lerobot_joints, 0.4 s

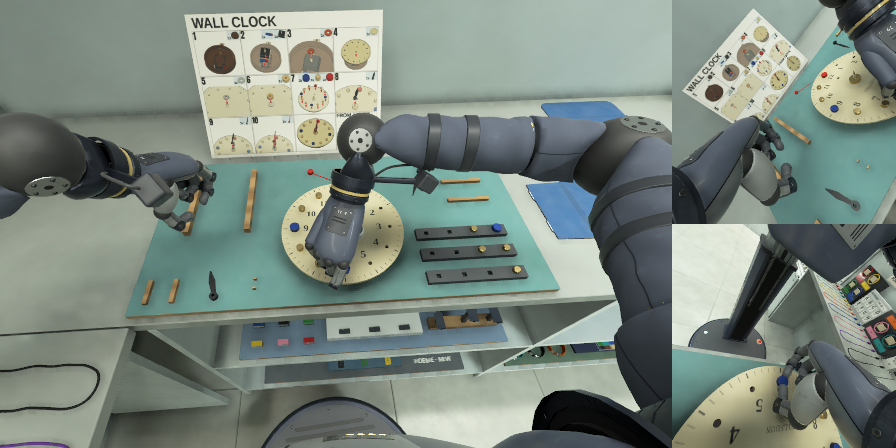R joints 81 32 -92 104 118 -79 -83, 370 -55 47, 0 0 -100, -87 50 0, 5, tips 17 33 106, 18 60 108, 7 45 63, -11 43 56, -22 42 51. L joints 77 62 -71 131 66 -71 42, 455 167 139, 0 0 -100, -88 48 0, 11, tips 17 -29 107, 18 -65 108, 7 -44 74, -10 -41 66, -21 -39 60. Torso joints 675. Camera 124 -10 518, 59 -8 -80, -13 -99 0
{"right_j1.pos": 81.4, "right_j2.pos": 32.1, "right_j3.pos": -92.1, "right_j4.pos": 104.4, "right_j5.pos": 117.7, "right_j6.pos": -78.5, "right_j7.pos": -82.6, "right_grip.pos": 5, "right_thumb_x.pos": 17.1, "right_thumb_y.pos": 32.5, "right_thumb_z.pos": 106.3, "right_index_x.pos": 18.5, "right_index_y.pos": 59.9, "right_index_z.pos": 108.2, "right_middle_x.pos": 6.7, "right_middle_y.pos": 44.8, "right_middle_z.pos": 62.5, "right_ring_x.pos": -10.5, "right_ring_y.pos": 42.8, "right_ring_z.pos": 56.0, "right_little_x.pos": -22.2, "right_little_y.pos": 42.0, "right_little_z.pos": 50.8, "left_j1.pos": 76.6, "left_j2.pos": 61.9, "left_j3.pos": -70.7, "left_j4.pos": 131.2, "left_j5.pos": 66.3, "left_j6.pos": -71.2, "left_j7.pos": 41.6, "left_grip.pos": 11, "left_thumb_x.pos": 17.4, "left_thumb_y.pos": -28.7, "left_thumb_z.pos": 106.6, "left_index_x.pos": 17.7, "left_index_y.pos": -65.1, "left_index_z.pos": 107.6, "left_middle_x.pos": 6.5, "left_middle_y.pos": -43.5, "left_middle_z.pos": 73.9, "left_ring_x.pos": -9.8, "left_ring_y.pos": -40.5, "left_ring_z.pos": 66.0, "left_little_x.pos": -21.2, "left_little_y.pos": -38.9, "left_little_z.pos": 59.6, "t1.pos": 675.2}

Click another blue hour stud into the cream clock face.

{"right_j1.pos": 82.5, "right_j2.pos": 37.6, "right_j3.pos": -91.1, "right_j4.pos": 106.5, "right_j5.pos": 119.4, "right_j6.pos": -81.6, "right_j7.pos": -85.2, "right_grip.pos": 11, "right_thumb_x.pos": 17.3, "right_thumb_y.pos": 29.1, "right_thumb_z.pos": 105.7, "right_index_x.pos": 18.3, "right_index_y.pos": 64.4, "right_index_z.pos": 108.1, "right_middle_x.pos": 6.7, "right_middle_y.pos": 44.3, "right_middle_z.pos": 64.5, "right_ring_x.pos": -10.7, "right_ring_y.pos": 42.0, "right_ring_z.pos": 57.5, "right_little_x.pos": -21.5, "right_little_y.pos": 41.5, "right_little_z.pos": 52.2, "left_j1.pos": 76.6, "left_j2.pos": 61.7, "left_j3.pos": -70.7, "left_j4.pos": 131.2, "left_j5.pos": 66.2, "left_j6.pos": -71.3, "left_j7.pos": 41.7, "left_grip.pos": 11, "left_thumb_x.pos": 18.0, "left_thumb_y.pos": -28.5, "left_thumb_z.pos": 106.6, "left_index_x.pos": 17.7, "left_index_y.pos": -65.3, "left_index_z.pos": 107.7, "left_middle_x.pos": 6.5, "left_middle_y.pos": -43.5, "left_middle_z.pos": 74.0, "left_ring_x.pos": -9.9, "left_ring_y.pos": -40.3, "left_ring_z.pos": 65.6, "left_little_x.pos": -20.9, "left_little_y.pos": -38.8, "left_little_z.pos": 59.7, "t1.pos": 675.8}
